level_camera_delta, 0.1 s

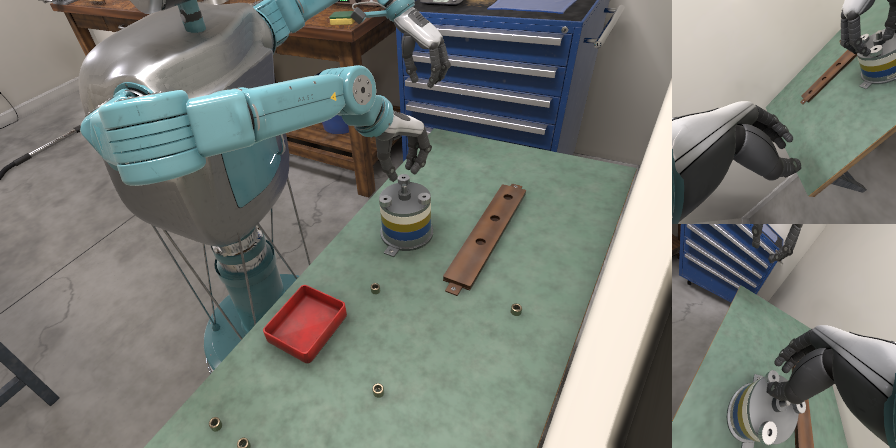R 53 485 690, 0 100 0, 85 0 52, 26, tips 15 26 125, 24 68 126, 7 67 125. L 128 437 951, 0 100 0, -79 0 61, 27, tips 15 -26 125, 23 -68 126, 6 -68 126. Base. Camera 606, -9 65 75, 99 14 0

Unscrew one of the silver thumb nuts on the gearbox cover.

R500501500500539500501t500500500i500499500m500500500 L500500500500500500501t500500500i500500500m500500500 B500500500
